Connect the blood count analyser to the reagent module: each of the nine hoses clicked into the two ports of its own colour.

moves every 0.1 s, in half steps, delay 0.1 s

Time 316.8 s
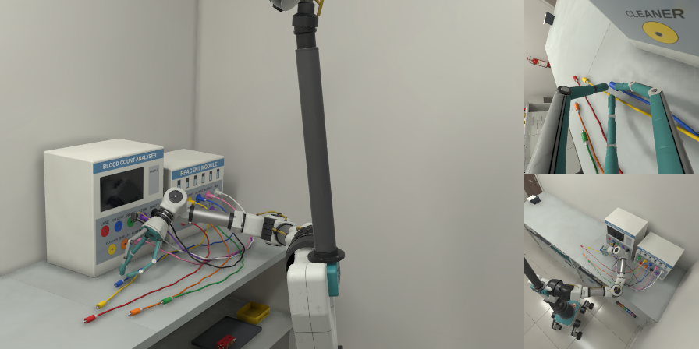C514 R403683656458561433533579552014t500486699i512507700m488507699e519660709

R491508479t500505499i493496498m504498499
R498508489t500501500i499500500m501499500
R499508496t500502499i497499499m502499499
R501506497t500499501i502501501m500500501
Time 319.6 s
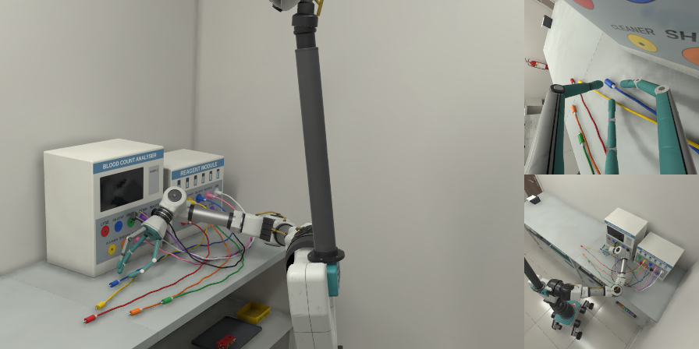C514 R403683663456562435534579551038t500474700i522513700m478513699e522660710

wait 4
R494508480503496505500t500506500i495497500m504497500
R486518464506490508500m509495500
R484526462508488512500t500506500i495497500m504497500
R488526472508490512500t500505500i495497500m504498500
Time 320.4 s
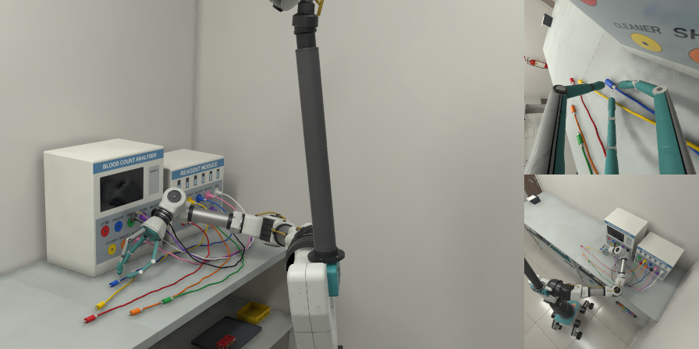C514 R402684661456562435532579553028t500479700i518511700m483510699e521660709

R496520486504494509500t500504499i495497499m503498499
R499516491t500508497i490494496m510494497
R497510492t500502500i498499500m501500500
R496506491t500498501i502502501
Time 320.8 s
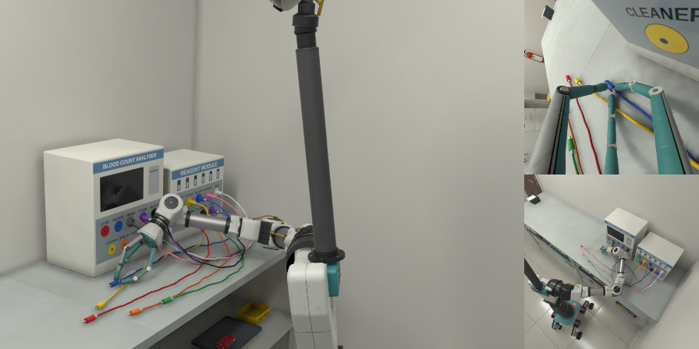C514 R400688657456561434525579557009t500488698i509505697m491505697e520663709

R496502491m495503502
R498502489m495503502
R498502494
R502500496m495504502
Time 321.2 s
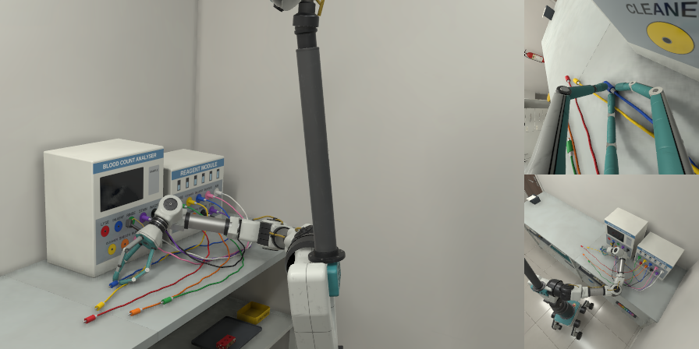C514 R400689657456561434525579556016t500485699i513508699m489505698e519663708

hold
Rm495505502
hold
Rm494506502
Rm494506502
Rm494506503
R501504497t500505500i497498500m502500501e498496501
R501508497m503499500
R501510497t500505500i497498500m504499500
Rt500501500i497498500m505500500
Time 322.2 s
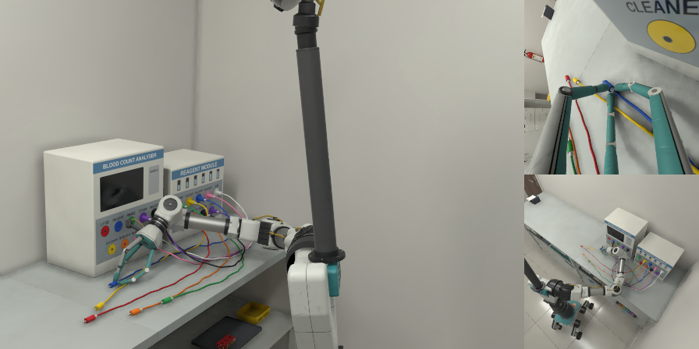C514 R400689657456561434525579557010t500489699i510506699m489504699e519663708

Rt500499500i497498501
Ri501501501m500503501
R501504497502500499500t500506498i495498498m505500498
Rt500511496i490496495m510497496
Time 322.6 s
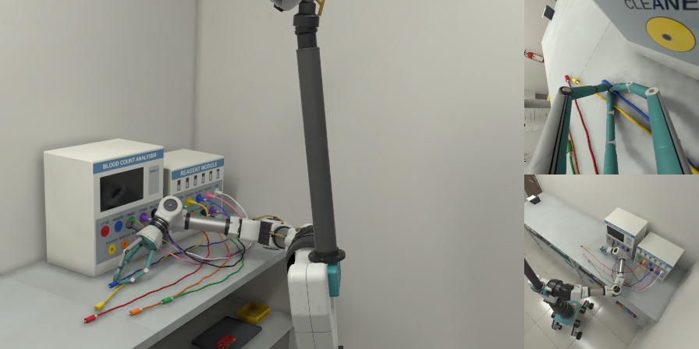C514 R400689657456561434524579556008t500487700i509504700m492501699e520663709

R501502497t500509497i491496496m509498497
R501498497
R501494497
R501490497
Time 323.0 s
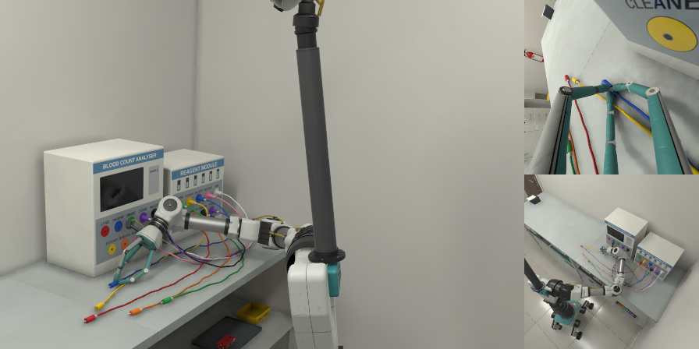C514 R400689657456561434525579557006t500489699i509504699m493501698e519663709

R501480502
R503464505
R506452508t500508498i490494496m510496496
R508450509t500504499i491496497m509497497
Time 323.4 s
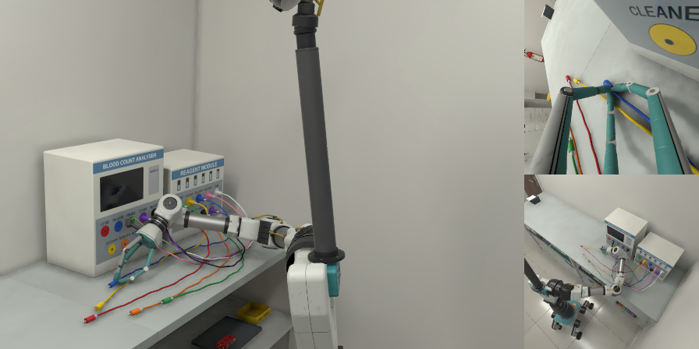C514 R400686657456561434525578557002t500494697i509504699m493502699e519661709

R507458507t500505499i489495496m511496496
Rt500506498i488494495m512495495
Rt500507498i487493495m514495495
hold
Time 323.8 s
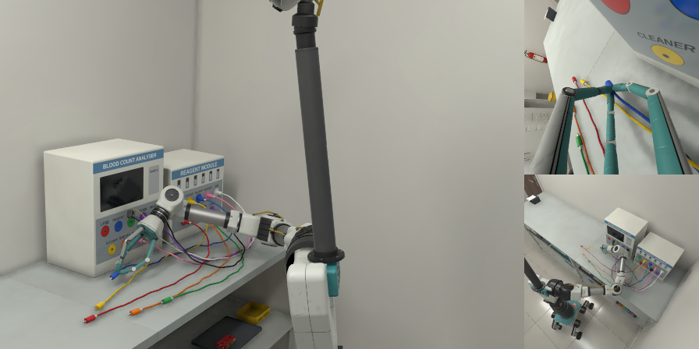C514 R401681658456561434525578557002t500495698i508504699m493502699e519660709

Ri487493495m514494495
R503496498t500507497i486493494
R502496496
R494498487499502498500
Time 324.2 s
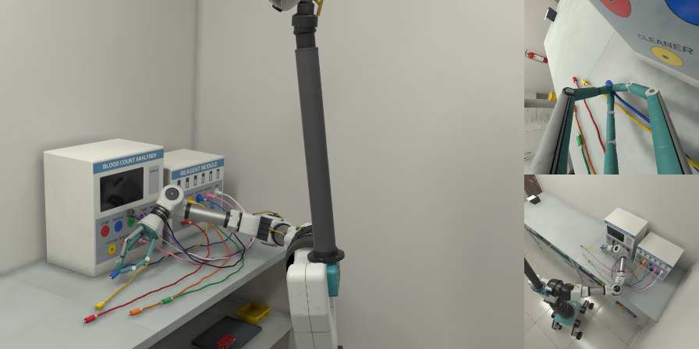C514 R401680659456561434525578557001t500495698i508504699m493502699e519659709

R486504476498506497500
R474516462496510493500
R472528454493514490500
R475534459493514490500
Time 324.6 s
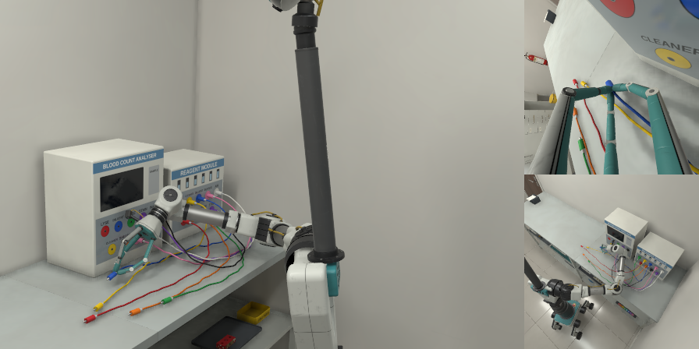C514 R399681656455561435528579555001t500495698i508504699m493502699e517660709

R484532472494512492500
R493522486
R500514493
hold
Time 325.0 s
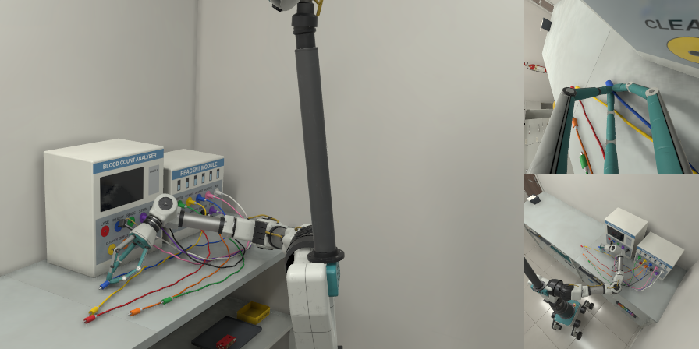C514 R395687651454561436535579550001t500495698i508504699m493502699e515663707

hold
hold
hold
R499500496i487494495
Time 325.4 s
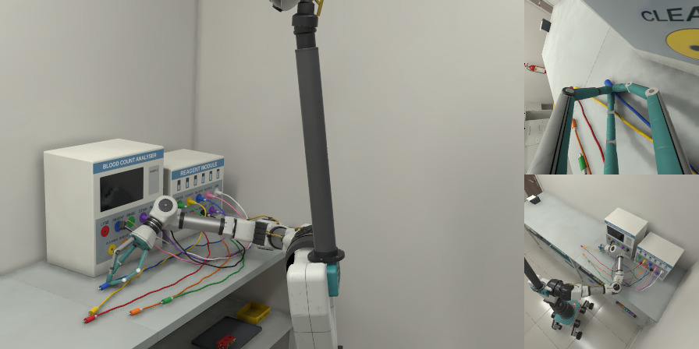C514 R395688651454561436535579550000t500496697i508503699m493502699e515663707

R498500494501502497500t500500499i493497497m507498496
Rt500488502i505504500m495505499
Rt500480502i513509501m486510500
R501490497t500482502i515510501m485511501
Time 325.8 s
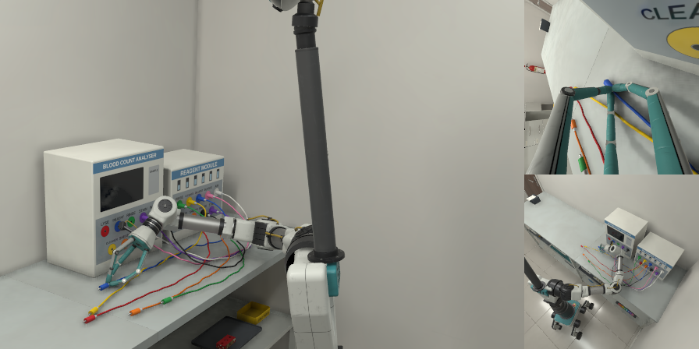C514 R395688651454562436536579550004t500492697i508504698m492503698e515663707

R502484499i509506501m490506501
R502484499t500498500i504503500
Ri501500500
hold
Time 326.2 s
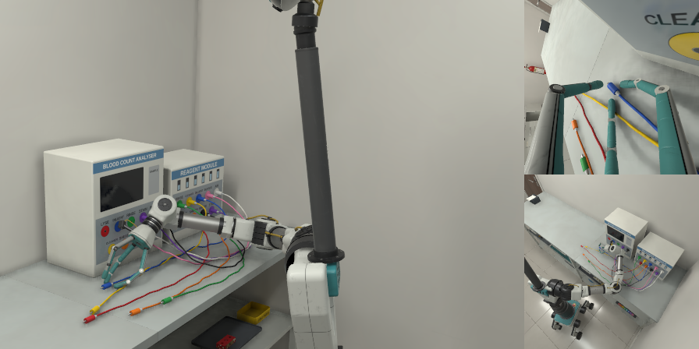C514 R395687651454562436537579550038t500474699i522513699m478513699e514662707

hold
hold
R508488504
R516482513499500503500
R522476522
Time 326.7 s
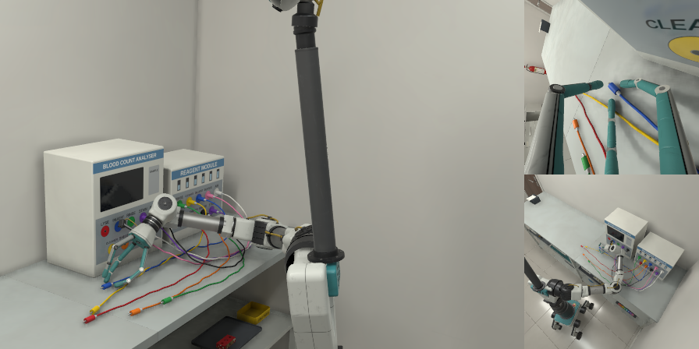C514 R395686651454562436537579550038t500475699i522513699m478513699e515662707

R526478524
R521484520
R513490513
R508494504
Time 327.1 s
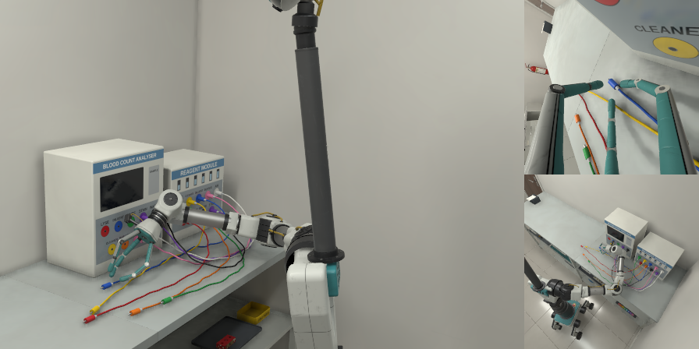C514 R398683655453561436536579550038t500475699i522513699m478513699e519660709

hold
hold
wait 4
R492510488t500505500i495498500m504497500
R484522480t500510500i491495500m509495500
